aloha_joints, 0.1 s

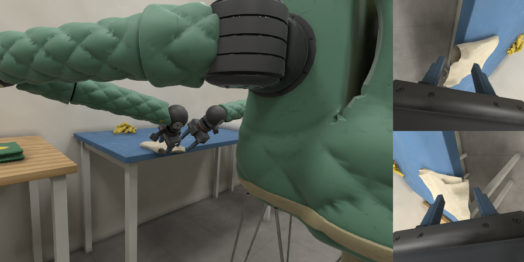R joints 82 53 -103 138 25 -68 4, 635 -118 832, 69 22 -69, -71 -1 -71, 57. L joints 89 36 -110 134 -154 73 18, 633 1 832, 68 -25 -69, 71 1 71, 54. Torso joints 580. Base. Camera -148 554 1040, 72 -68 -14, -68 -73 4
[1.559, 0.632, -1.922, 2.335, -2.688, 1.272, 0.315, 0.49, 1.437, 0.922, -1.804, 2.402, 0.442, -1.193, 0.073, 0.52, 0.580, 0.000, 0.000, 0.000]

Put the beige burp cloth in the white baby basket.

[1.534, 0.626, -1.942, 2.307, -2.726, 1.252, 0.322, 0.53, 1.407, 0.914, -1.817, 2.373, 0.402, -1.172, 0.080, 0.56, 0.581, 0.000, 0.000, 0.000]
